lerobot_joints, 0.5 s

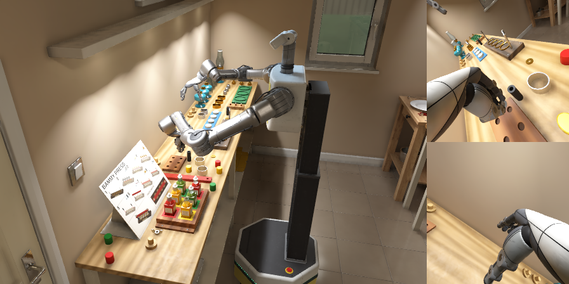R joints 47 61 -41 127 47 -88 65, 626 -253 1149, 0 0 -100, 100 0 0, 104, tips 9 -10 133, 25 112 135, 7 113 135, -11 113 131. L joints 56 30 -58 84 90 -66 -51, 629 16 931, 0 0 -100, 22 98 0, 5, tips 16 -38 134, 26 -60 136, 7 -57 134, -11 -43 68. Torso joints 852. Base. Camera 76 1668 1915, 18 -86 -48, -98 -21 0
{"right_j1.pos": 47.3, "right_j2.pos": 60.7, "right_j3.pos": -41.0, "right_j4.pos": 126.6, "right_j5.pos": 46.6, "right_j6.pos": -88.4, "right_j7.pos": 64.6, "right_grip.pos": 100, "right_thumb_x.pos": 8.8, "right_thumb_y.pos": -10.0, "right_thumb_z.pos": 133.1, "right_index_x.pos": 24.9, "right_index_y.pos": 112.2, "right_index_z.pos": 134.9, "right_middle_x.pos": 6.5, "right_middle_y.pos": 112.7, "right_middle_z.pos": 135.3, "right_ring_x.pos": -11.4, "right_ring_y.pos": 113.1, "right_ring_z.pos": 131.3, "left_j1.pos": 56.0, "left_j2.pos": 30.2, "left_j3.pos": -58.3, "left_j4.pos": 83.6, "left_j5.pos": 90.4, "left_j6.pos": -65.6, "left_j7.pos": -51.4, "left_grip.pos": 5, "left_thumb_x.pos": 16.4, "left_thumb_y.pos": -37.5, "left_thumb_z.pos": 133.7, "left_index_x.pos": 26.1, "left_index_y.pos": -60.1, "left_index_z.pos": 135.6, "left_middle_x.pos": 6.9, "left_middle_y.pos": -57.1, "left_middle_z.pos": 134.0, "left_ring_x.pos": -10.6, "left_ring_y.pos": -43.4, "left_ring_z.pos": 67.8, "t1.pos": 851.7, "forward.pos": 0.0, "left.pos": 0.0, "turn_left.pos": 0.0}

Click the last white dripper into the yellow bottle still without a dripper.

{"right_j1.pos": 47.2, "right_j2.pos": 60.6, "right_j3.pos": -41.1, "right_j4.pos": 126.6, "right_j5.pos": 46.5, "right_j6.pos": -88.3, "right_j7.pos": 64.6, "right_grip.pos": 100, "right_thumb_x.pos": 8.8, "right_thumb_y.pos": -9.9, "right_thumb_z.pos": 133.1, "right_index_x.pos": 24.9, "right_index_y.pos": 112.2, "right_index_z.pos": 134.9, "right_middle_x.pos": 6.5, "right_middle_y.pos": 112.7, "right_middle_z.pos": 135.4, "right_ring_x.pos": -11.4, "right_ring_y.pos": 113.1, "right_ring_z.pos": 131.4, "left_j1.pos": 53.7, "left_j2.pos": 47.4, "left_j3.pos": -50.9, "left_j4.pos": 101.6, "left_j5.pos": 97.1, "left_j6.pos": -70.5, "left_j7.pos": -45.7, "left_grip.pos": 0, "left_thumb_x.pos": 16.4, "left_thumb_y.pos": -47.5, "left_thumb_z.pos": 130.6, "left_index_x.pos": 23.8, "left_index_y.pos": -52.1, "left_index_z.pos": 132.3, "left_middle_x.pos": 5.9, "left_middle_y.pos": -53.7, "left_middle_z.pos": 132.4, "left_ring_x.pos": -10.5, "left_ring_y.pos": -44.6, "left_ring_z.pos": 61.8, "t1.pos": 852.1, "forward.pos": 0.0, "left.pos": 0.0, "turn_left.pos": 0.0}
